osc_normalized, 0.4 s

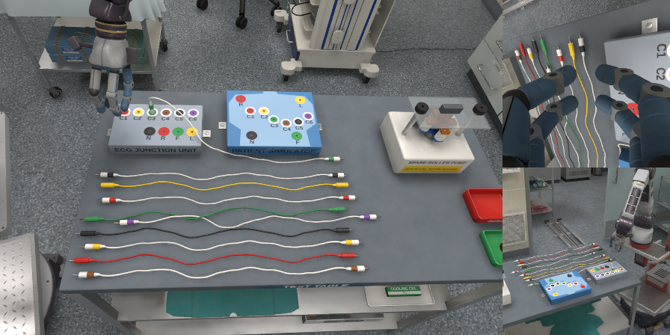R 652 36 158, -26 -40 -88, 42 77 -48, 18, tips 18 -17 146, 18 17 146, -18 17 147, -18 -17 147. Base. Camera 705 -570 767, 25 49 -84, 93 -35 8

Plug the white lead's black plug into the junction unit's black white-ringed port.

[-0.072, -0.202, -0.039, 0.174, 0.419, 0.046, 0.72, 0.000, 0.000, 0.000, 0.000, 0.000, 0.000, 0.000, 0.000, 0.000, 0.000, 0.000, 0.000, 0.000, 0.000, 0.000]
